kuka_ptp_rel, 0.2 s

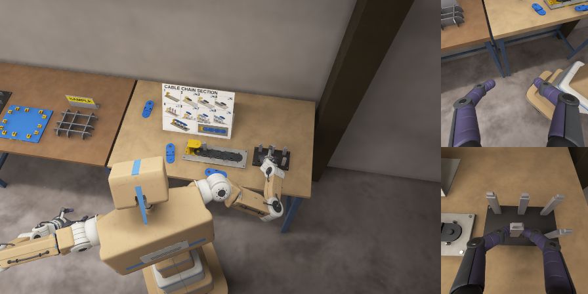R joints -36 40 39 93 -35 -28 153, 271 -669 95, 56 -34 -76, -52 -86 0, 13, tips 0 -13 145, 0 17 146. L joints 4 104 -60 128 4 4 149, 279 361 190, 48 -49 -72, -72 -70 0, 68, tips 0 43 146, 0 -42 147. Torso joints 667. Base. Camera -540 -95 1895, 47 -17 -87, -36 -93 -1

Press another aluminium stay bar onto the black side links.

R: PTP_REL {A1 2.23, A2 -0.74, A3 -3.24, A4 6.60, A5 -0.19, A6 -7.22, A7 3.30}
R: GRIP(0.0)
L: PTP_REL {A1 0.06, A2 0.22, A3 0.01, A4 0.16, A5 0.02, A6 0.03, A7 0.12}
L: GRIP(68.9)
SET_torso({t1 -1.1})
